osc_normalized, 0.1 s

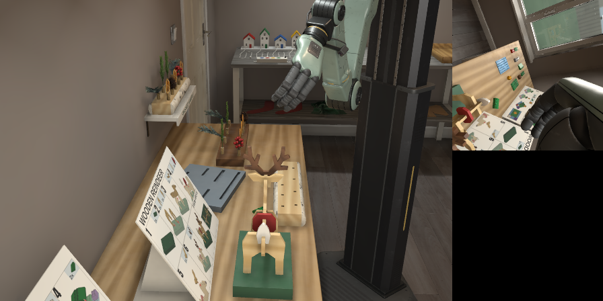R 543 193 451, 47 -33 -82, 53 84 -3, 39, tips 19 27 149, 27 85 150, 5 85 150, -16 87 145. Base. Camera 1293 1110 834, -48 -78 -41, -85 53 -2

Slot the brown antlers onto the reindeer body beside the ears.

done
